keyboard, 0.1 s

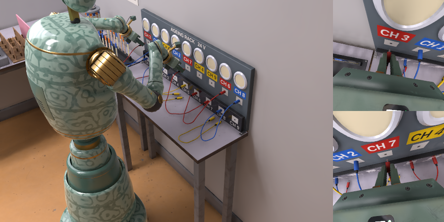R 20 989 1654, 53 77 36, 57 0 -82, 11. L -197 989 1963, 53 76 37, 58 0 -82, 11. Base. Camera 1149, -3 60 80, 100 5 0

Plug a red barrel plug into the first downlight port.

R> d3 w2 x11 L> d3 w3 x11
